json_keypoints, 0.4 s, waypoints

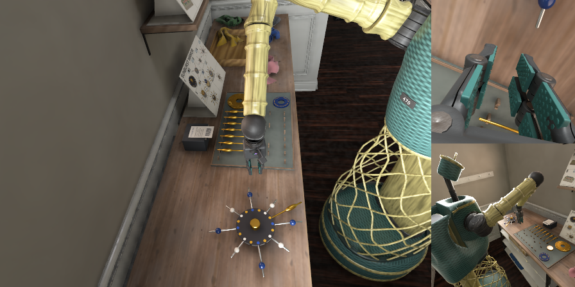R 691 -75 94, 1 1 -100, 98 -19 0, 27. Camera 869 554 966, -4 -68 -73, -97 20 -13
{"arm": {"points": [690.3, -75.9, 214.2, 667.9, -70.8, 94.1, 714.0, -79.7, 94.3]}}

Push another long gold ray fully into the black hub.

{"arm": {"points": [700.1, -128.3, 214.8, 683.8, -111.9, 94.7, 717.7, -144.5, 94.8]}}
